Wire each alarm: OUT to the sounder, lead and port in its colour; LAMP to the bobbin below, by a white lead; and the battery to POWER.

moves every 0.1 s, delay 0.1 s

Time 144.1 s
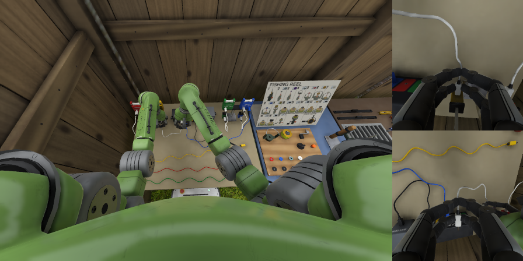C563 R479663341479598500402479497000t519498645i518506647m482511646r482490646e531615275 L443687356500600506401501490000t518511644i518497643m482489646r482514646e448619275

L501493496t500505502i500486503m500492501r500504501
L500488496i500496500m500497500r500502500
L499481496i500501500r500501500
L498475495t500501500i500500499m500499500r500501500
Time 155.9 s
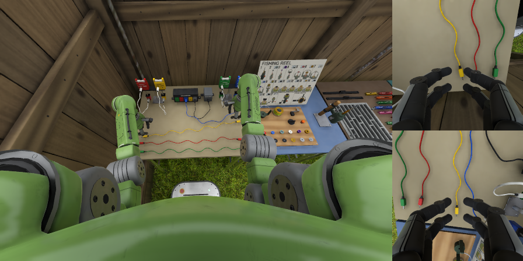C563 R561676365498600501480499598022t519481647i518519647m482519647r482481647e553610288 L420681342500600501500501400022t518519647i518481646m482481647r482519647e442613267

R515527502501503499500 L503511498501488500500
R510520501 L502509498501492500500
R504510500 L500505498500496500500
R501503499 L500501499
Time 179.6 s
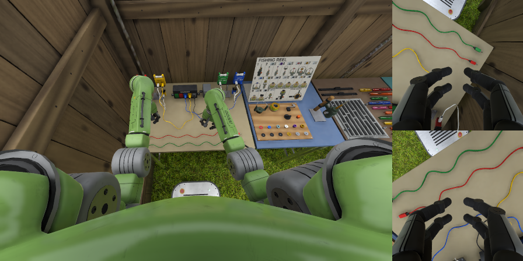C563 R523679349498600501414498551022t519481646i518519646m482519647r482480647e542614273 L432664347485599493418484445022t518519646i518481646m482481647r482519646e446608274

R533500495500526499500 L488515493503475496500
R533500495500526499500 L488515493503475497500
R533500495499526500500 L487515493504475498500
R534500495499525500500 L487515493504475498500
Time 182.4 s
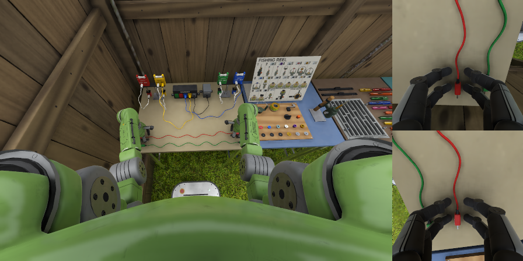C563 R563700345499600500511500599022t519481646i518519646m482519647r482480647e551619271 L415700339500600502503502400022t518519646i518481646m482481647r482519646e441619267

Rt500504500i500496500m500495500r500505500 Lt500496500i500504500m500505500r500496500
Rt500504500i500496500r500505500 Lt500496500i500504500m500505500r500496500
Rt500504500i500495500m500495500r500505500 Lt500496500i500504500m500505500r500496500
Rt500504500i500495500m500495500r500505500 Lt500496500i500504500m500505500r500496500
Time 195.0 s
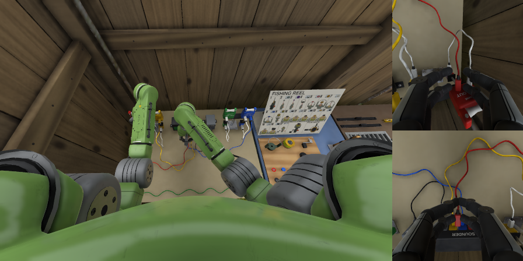C563 R486675326501600500400501497000t518498646i518506648m482511646r482489645e534613265 L421659341459591498409459498019t518517647i518483646m482482646r482518647e448612266

R483525515498499491500e487499514 L497486487501500488500m500499500r500501500e494496492
R477532519498499488500 L491491486501500483500
R476531516498499487500 L487493484502500480500
R479524511499500489500 L486493483502500480500
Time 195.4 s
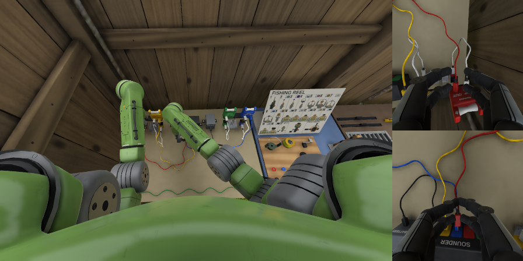C563 R478687333517599496402517495000t518498646i518506648m482511646r482489645e519611279 L419654336480598500402480498023t518519647i518481646m482481646r482519647e446609262

R488519507500500493500 L489495485502500483500
R495511507 L494496488502500488500
R500505505500500500500 L499497493501500494500
hold
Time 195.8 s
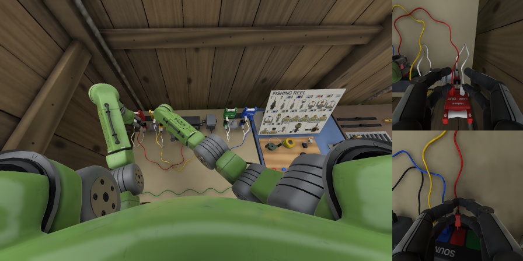C563 R475693336524597495403524495000t518498646i518506648m482511646r482489645e512610286 L417652331499600503400499498023t518519647i518481646m482481646r482519647e444607259

L501499499
hold
hold
hold
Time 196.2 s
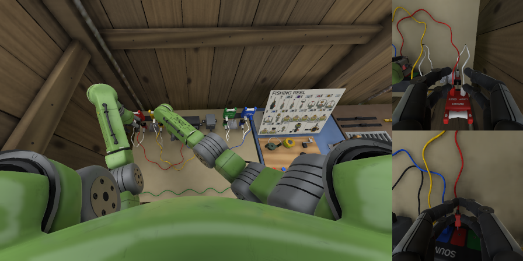C563 R475693336523597495403523495000t518498646i518506648m482511646r482489645e512610286 L416652331499600502400499498023t518519647i518481646m482481646r482519647e444607259

hold
hold
hold
R500499501
R498499502
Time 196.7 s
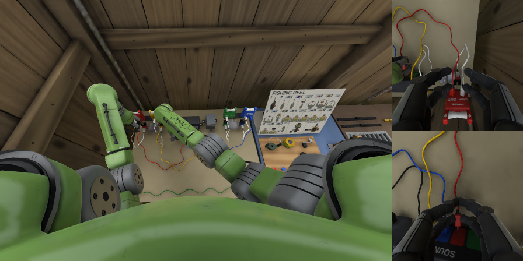C563 R475693337523597495403523495000t518498646i518506648m482511646r482489645e512610286 L416652331499600502400499498023t518519647i518481646m482481646r482519647e444607259

R498499503500499500500
R499499502
R500498503
R501499503
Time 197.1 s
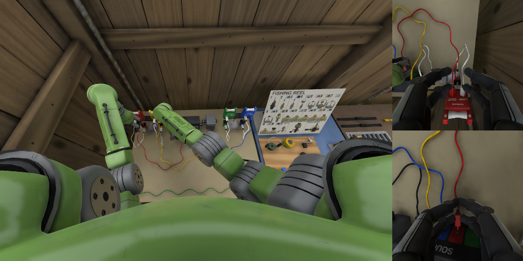C563 R474693338524597496403523494000t518498646i518506648m482511646r482489645e510609287 L416652331499600502400499498023t518519647i518481646m482481646r482519647e444607259

R501500503
R501499504
R501498504
R501499504
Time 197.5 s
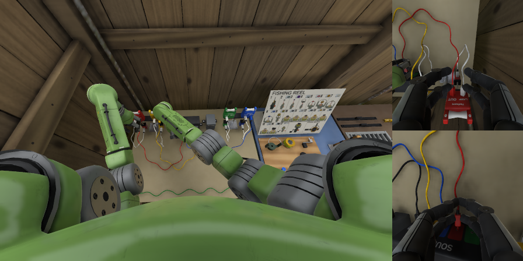C563 R474693340524597495403523494000t518498646i518506648m482511646r482489645e510609289 L416652331499600502400499498023t518519647i518481646m482481646r482519647e444607259

R500499505
R500498506m500449455e498500505
R500497507
R500497507e499503504 Le500499501
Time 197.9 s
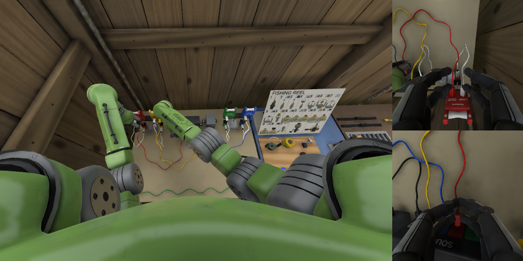C563 R474692342524597495403524494000t518498646i518506648m482511646r482489645e509608291 L416652331499600502400499498023t518519647i518481646m482481646r482519647e444607260

R500496508e498501505 Le500497500
R500496509e498498506
R499495511e497495506
R499495512e498497506 Le500500500
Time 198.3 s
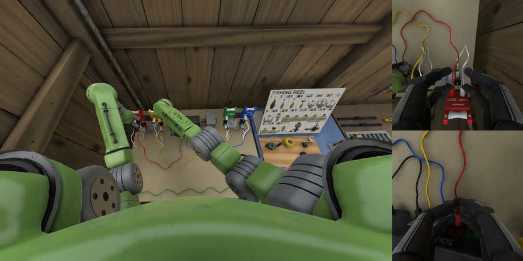C563 R474692344524597495403524494000t518498646i518506648m482511646r482489645e508608293 L416651332499600502400499498023t518519647i518481646m482481646r482519647e444606261

R500495511
R499496509
R499496507
R500497504
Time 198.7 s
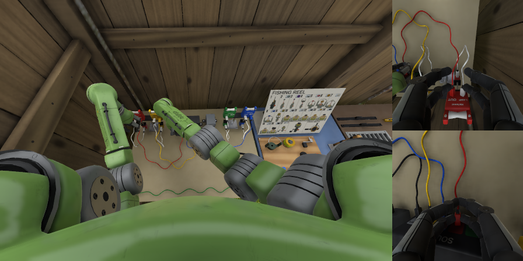C563 R474692344524597494403524494000t518498646i518506648m482511646r482489645e508608294 L416652332499600502400499498023t518519647i518481646m482481646r482519647e444606261

R500498503
R500498502
hold
hold
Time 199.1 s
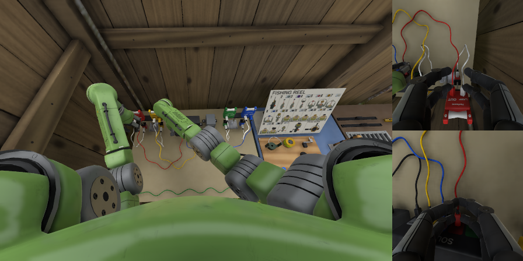C563 R474692343524597495403523494000t518498646i518506648m482511646r482489645e509609292 L416652331499600502400499498023t518519647i518481646m482481646r482519647e444606260

R500498502t500537469i500447446m500450455
R500499501500500501500t500529478i500455461m500457468r500543468
Rt500507494i500481487m500480490r500520490
Rt500488500i500507498m500503500r500498500
Rt500486501i500512499m500507501r500494501
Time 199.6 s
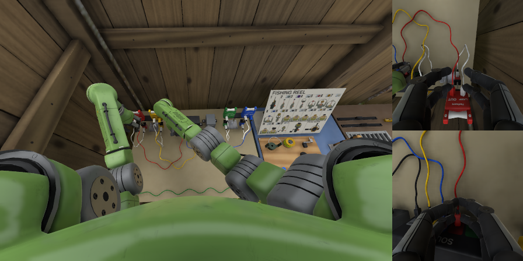C563 R474692343523597495403523494000t519495645i518506647m482511646r482488646e509609292 L416652331499600502400499498023t518519647i518481646m482481646r482519647e444606260

R500498500m500507501r500494501
R500495499m500506501r500495501
R500490497m500502500r500498500
R502485494501500501500i500501500
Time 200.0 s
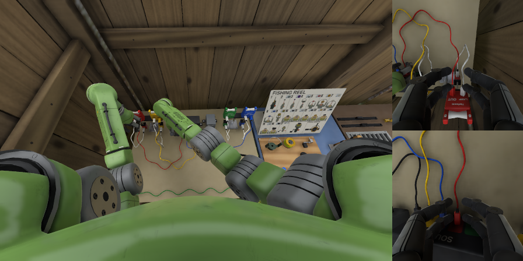C563 R474691343523597495403523494018t519483646i518517646m482518647r482482647e509608290 L416652331499600502400499498023t518519647i518481646m482481646r482519647e444606259

R505482492t500498500i500502500m500501500r500499500
R513481489501500502500r500499500
R522482486502501504500
R530484483502501505500
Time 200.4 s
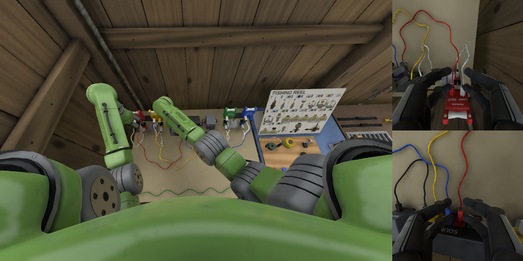C563 R477683340520598497402520495022t519481646i518519647m482519647r482481647e517610283 L416652331499600502400499498023t518519647i518481646m482481646r482519647e444606259

R532485482502501504500
R528488485502501503500
R520491489502501502500
R510496494
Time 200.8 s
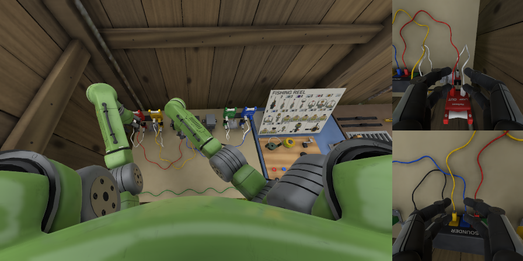C563 R489677333513599501401513497022t519481646i518519647m482519647r482481647e528612272 L416652331499600502400499498023t518519647i518481646m482481646r482519647e443606260

R504499498
R501500500
hold
B499500500
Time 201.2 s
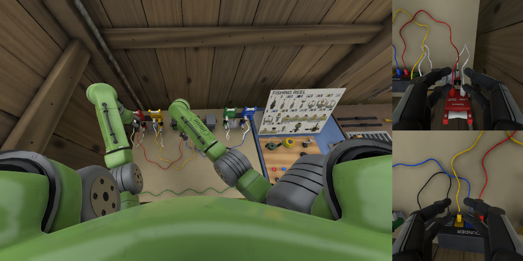C563 R490677333514599501401514497022t519481646i518519647m482519647r482481647e529612272 L416652331499600502400499498023t518519647i518481646m482481646r482519647e444606259

B494500500
B484500500
B473500500
B462500499
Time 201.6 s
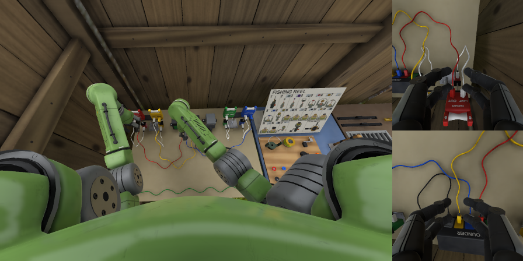C563 R490677331514599500401514497022t519481646i518519647m482519647r482481647e529612267 L416652330499600502400499498023t518519647i518481646m482481646r482519647e444606255

R501497495501500501500 B453501499
B445501500
B439501500
B435500499
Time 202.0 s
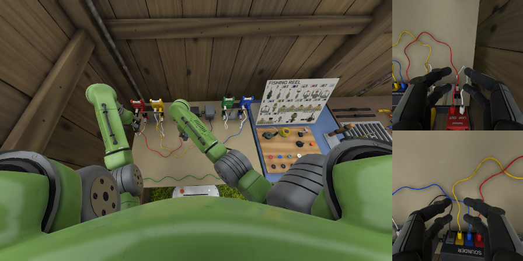C563 R490677332513599501401513497022t519481646i518519647m482519647r482481647e530612267 L416651330499600502400499498023t518519647i518481646m482481646r482519647e444606255

B433501499
B433501499
B435501499
R500499499 B439500499
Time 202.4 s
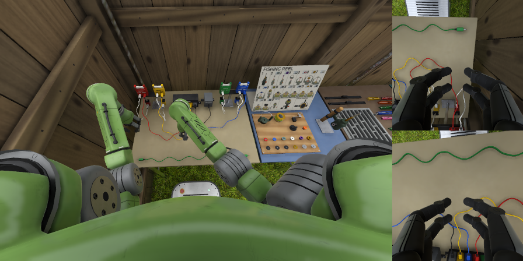C563 R490677333513599501401513497022t519481646i518519647m482519647r482481647e529612268 L416652331499600502400499498023t518519647i518481646m482481646r482519647e444606256

B444500500
B451500500
B461501500
B471501499
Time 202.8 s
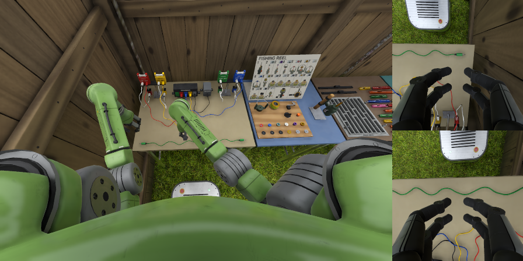C563 R490677334513599501401513497022t519481646i518519647m482519647r482481647e529612272 L416651332499600503400499498023t518519647i518481646m482481646r482519647e443606259

B481500499
hold
hold
hold
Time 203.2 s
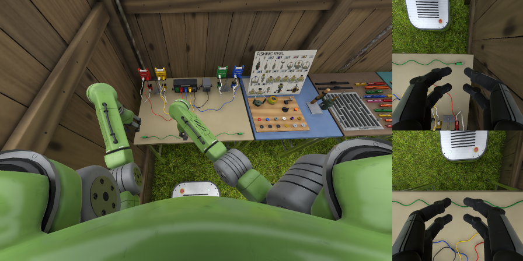C563 R490676334513599501401513497022t519481646i518519647m482519647r482481647e529612273 L416651332499600503400499498023t518519647i518481646m482481646r482519647e444606261

hold
hold
hold
hold
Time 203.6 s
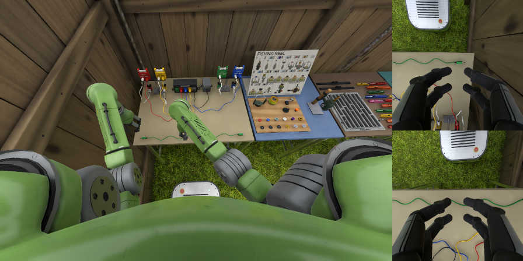C563 R490677332513599501401513497022t519481646i518519647m482519647r482481647e529612271 L416652331499600502400499498023t518519647i518481646m482481646r482519647e444606258

hold
hold
hold
R509500503500505501500 L501503500500495500500
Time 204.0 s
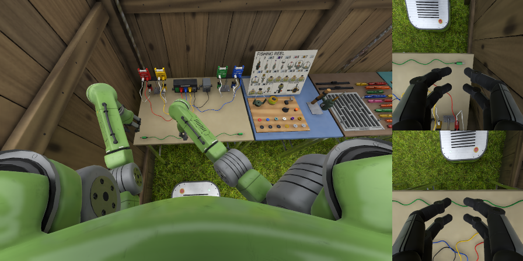C563 R490677333513599501401513497022t519481646i518519647m482519647r482481647e529612272 L416652331499600502400499498023t518519647i518481646m482481646r482519647e443606260

R518500506500511501500e504499500 L502507499500490500500e500509500
R528501509500517501500e510500502 L503512499500484500500
R536501512500521502500 L504515500501479500500
R540500514501524503500 L505517501501476499500
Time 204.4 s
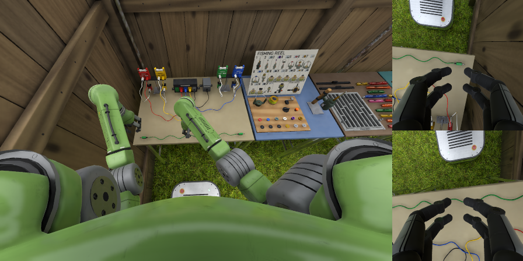C563 R499676336511599498402512516022t519481646i518519647m482519647r482481647e534611272 L417655332499600502402499479023t518519647i518481646m482481646r482519647e444608259

R542501512501526502500 L504519502500475499500
R543500511501527502500 L503519502500475500500
R543500509501526502500 L503520502501475500500
R542500508501526502500 L503519502501475500500
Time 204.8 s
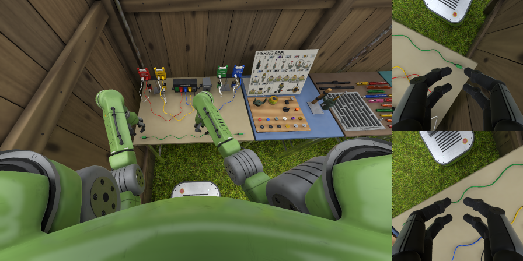C563 R516677342506600496415507552022t519481646i518519647m482519647r482481647e540611271 L418663333499600502416500445023t518519647i518481646m482481646r482519647e444610259

R542500506501527501500 L503518503501475499500
R543500505501527501500 L503519503501475499500
R543500503502526501500 L502519504500475500500
R543500502502526501500 L502519504500475500500
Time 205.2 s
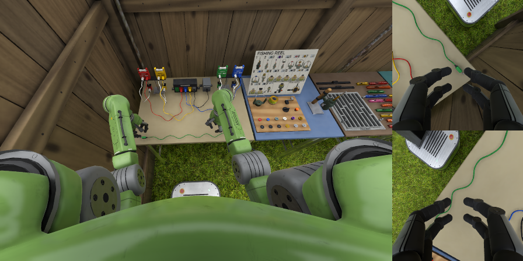C563 R534677345501600496442504581022t519481646i518519647m482519647r482481647e545610271 L419672334499600502442501418023t518519647i518481646m482481646r482519647e444611260

R544501500502526500500 L501518504501475500500
R546504498502526500500 L501519503501475500500
R546509496502525500500 L500518504501475500500
R540515495502519500500 L500516503501478499500
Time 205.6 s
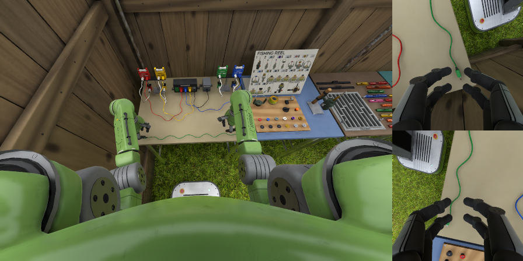C563 R553678345499600498477501597022t519481646i518519647m482519647r482481647e550611268 L419680337499600502477502403023t518519647i518481646m482481646r482519647e443613262

R532520495501513499500 L500513503501482499500
R523518496501509499500 L500510502500487500500
R516514496501506499500 L500507501500491500500
R508507497
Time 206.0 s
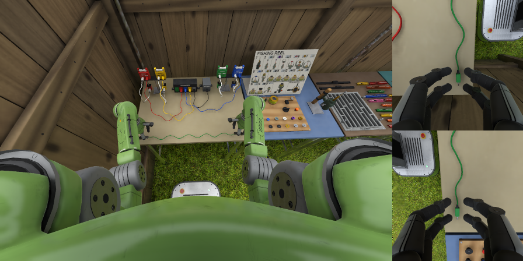C563 R566686343499600500496500600022t519481646i518519647m482519647r482481647e552613268 L419686338499600502501502400023t518519647i518481646m482481646r482519647e443614264

hold
hold
hold
hold
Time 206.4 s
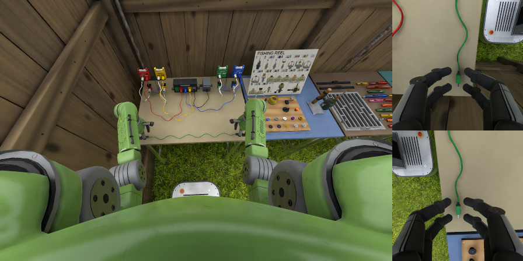C563 R567687343499600501497499600022t519481646i518519647m482519647r482481647e552614268 L419686338499600502503502400023t518519647i518481646m482481646r482519647e443614264

R500500499
hold
R499500499
R499500499
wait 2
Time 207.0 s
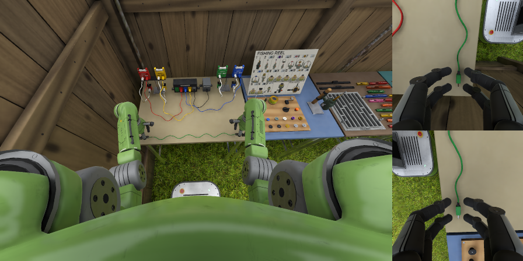C563 R567687343499600500497500600022t519481646i518519647m482519647r482481647e552614268 L419686338499600502503502400023t518519647i518481646m482481646r482519647e443614264

R501504500e501497503 L499505499e500497501
R501510500500499500500e501496503 L499511498e500500501
R500514500 L499516498
R500515500 L499518499
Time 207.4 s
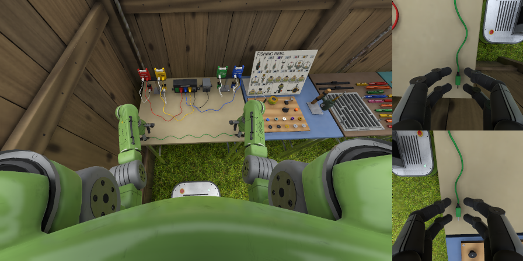C563 R567692343499600500496500600022t519481646i518519647m482519647r482481647e552614269 L419692338499600502503502400023t518519647i518481646m482481646r482519647e442615264

R500513500 L499515500
R500512500 L500513499
R500508500 L500510499
R500506498500499500500 L500507499
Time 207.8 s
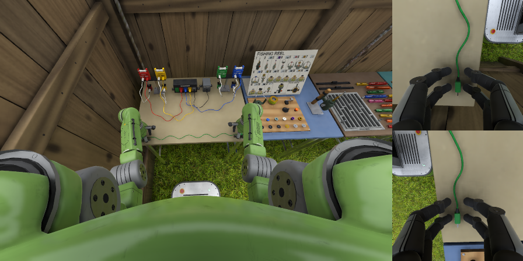C563 R567698343499600500496500600022t519481646i518519647m482519647r482481647e552616270 L419698338499600502503502400023t518519647i518481646m482481646r482519647e442617265

hold
R500501499
hold
Rt500505500i500495500m500495500r500505500 Lt500495500i500505500m500505500r500495500
hold
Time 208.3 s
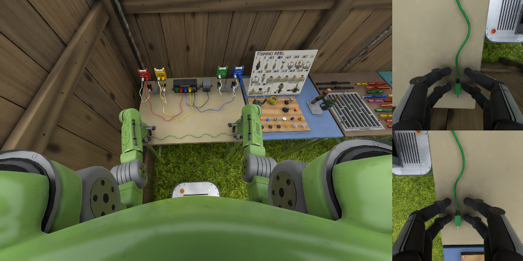C563 R567698343499600500495500600022t519481646i518519647m482519647r482481647e552616270 L418698338499600502503502400022t518519647i518481646m482481646r482519647e442618265

Rt500505500i500495500m500495500r500505500 Lt500495500r500495500
Rt500505500i500495500m500495500r500505500 Lt500495500i500505500m500505500r500495500
Rt500505500i500495500m500495500r500505500 Lt500495500i500505500m500505500r500495500
Rt500505500i500495500m500495500r500505500 Lt500495500i500505500m500505500r500495500
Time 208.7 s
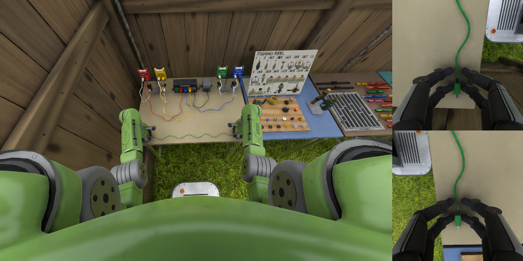C563 R567698343499600500495500600009t519488646i518513647m482514647r482486647e552616270 L418698338499600502503502400010t518513647i518486647m482486647r482513647e442618265

Rt500505500i500495500m500500499r500500499 Lt500495500i500505500m500499500r500500499
Rt500505500i500495500m500500499r500500499 Lt500495500i500505500m500499499r500500499
Rt500505500i500495500 Lt500495500i500505500
Rt500505500i500494500 Lt500495500i500505500
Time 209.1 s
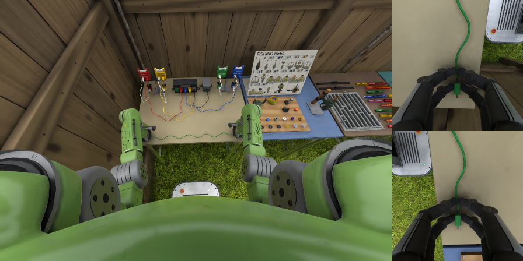C563 R567698343499600500495500600000t519493647i518508647m482514647r482486647e552616270 L418698338499600502503502400000t518507647i518491647m482486647r482513646e442618265

Rt500506500i500494500 Lt500494499i500506499
R500500499t500506499i500493499 Lt500493499i500507499
Rt500511494i500484492m500487495r500513495 Lt500491496i500513494m500510497r500490497
Rt500527483i500462474m500464480r500536480 Lt500475484i500536477m500533482r500468482
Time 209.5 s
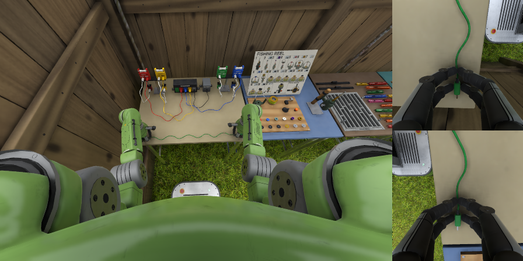C563 R567698344499600500495500600000t519495649i518507649m482514647r482486647e552616270 L418698338500600502503502400000t518506648i518492648m482485646r482513646e442618266

Rt500539469i500449452m500450460r500550460 Lt500462470i500551454m500548462r500452462
Rt500540466i500447446m500448454r500551454 Lt500459465i500554446m500551455r500450455
Lt500460467i500551449m500550456
hold
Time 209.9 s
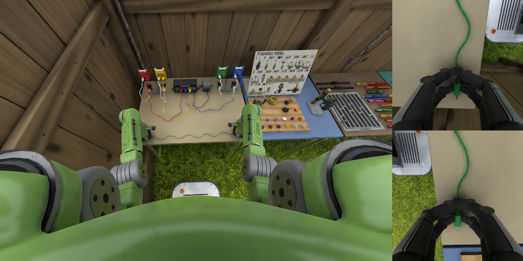C563 R567698343499600500495500600000t519498646i518506647m482511646r482489646e552616270 L418698338500600502503502400000t518504647i518495647m482489645r482510645e442618265

hold
Rt500538468
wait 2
R500492499 L501493499
R500484500501499500500 L502485499
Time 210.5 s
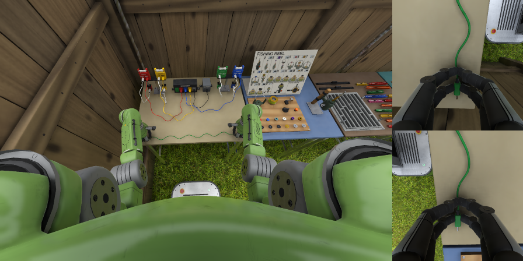C563 R567697343499600500495500600000t519498646i518506648m482511646r482489646e552616270 L419697338499600502503502400000t518504647i518494647m482489645r482510645e442617265

R498477502502495501500 L506477501501505500500
R496474503503489501500t499538468 L512475504501511500500
R493475505505482501500 L519480507501518500500
R491479508506477502500 L524487510501523500500
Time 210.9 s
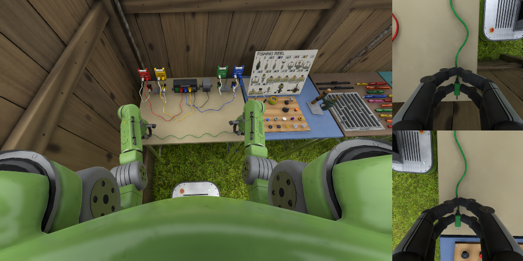C563 R565687345498600505480495598000t518498646i518506648m482511646r482489646e552613267 L424688340500600504488503401000t518504647i518494647m482489645r482510645e444615264

R491480509507474503500 L526493512501526499500
R491479510507472504500t500538468 L527495513501528499500
R492479511506472505500 L527497513501529499500
R493478511506472505500 L527497513501528498500
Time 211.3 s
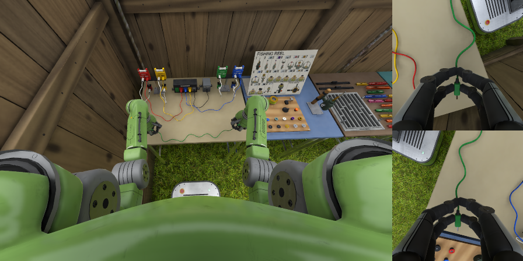C563 R561678350489599512444484581000t518498646i518506648m482511646r482489646e552612267 L435686345502600504449505414000t518504647i518494647m482489645r482510645e446615267

R493478510506472506500 L526497514501528498500
R493478511505472506500 L526497513501528498500
R493478512504472507500 L525497514501528498500
R493478513503472507500 L525497514500528498500
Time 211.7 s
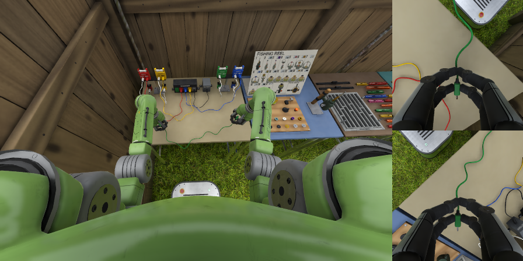C563 R557668356473596511416471545000t518498646i518506648m482511646r482489646e554610273 L448685352507600503416507447000t518504647i518494647m482489645r482510645e447615273

R493479514502472507500 L525498515500528498500
R494480515502472508500 L525499516500528498500
R494484515501474508500 L525502516500525498500
R493488514501477506500 L524504515500522499500
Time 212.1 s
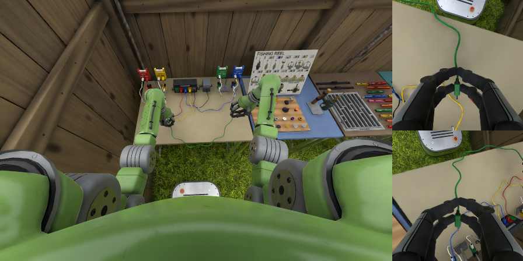C563 R555661361461592501409461513000t518498646i518506648m482511646r482489646e558604286 L458685358509600500403509479000t518504647i518494647m482489645r482510645e450614282

R493495512500482505500 L520508513500517499500
R494501509500488504500 L515510510500512499500
R496502504500494502500 L509507505500506499500
hold
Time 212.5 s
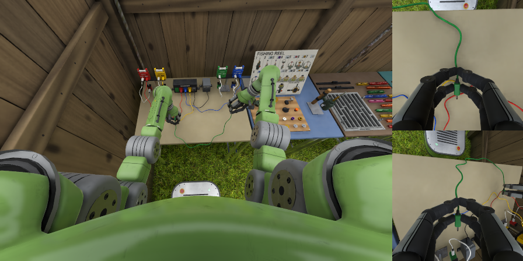C563 R552661365457590493410456495000t518498646i518506648m482511646r482489646e560601294 L464689363510599497401510498000t518504647i518495647m482489645r482510645e452613288

hold
L499499498
R499499499 L499500499501500500500
hold
